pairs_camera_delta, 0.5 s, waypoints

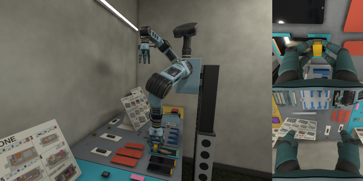R 65 -217 1113, -2 99 15, -31 13 -94, 112, tips 19 -66 131, 19 66 131, -19 66 131, -19 -66 131. L 123 356 935, -2 99 15, -95 -6 29, 17, tips 19 16 130, 19 -17 130, -19 -17 130, -19 17 130. Base. Camera 521, 2 -99 -15

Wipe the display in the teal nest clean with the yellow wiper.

R: position x=+0 y=+0 z=-1 rotation rx=+0.1 ry=+0.0 rz=+0.0 | L: position x=+91 y=+7 z=-33 rotation rx=-0.1 ry=-0.1 rz=+0.0 grip=-15 thumb thumb_x=+0 thumb_y=-18 thumb_z=-8 index index_x=+0 index_y=+29 index_z=-15 middle middle_x=+0 middle_y=+29 middle_z=-15 ring ring_x=+0 ring_y=-29 ring_z=-15 | base forward=+0 left=+0 turn_left=+0.0
